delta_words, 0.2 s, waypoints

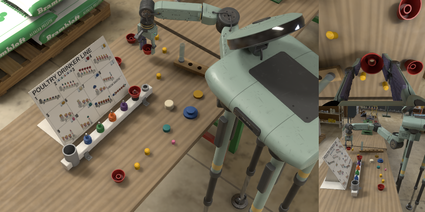R -55 1454 1476, 0 100 1, -77 -1 64, 52. Base. Camera 1528, 0 79 61, 100 0 0

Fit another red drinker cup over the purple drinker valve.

R left 14 up 28 near 47 tipaway 0 close 9
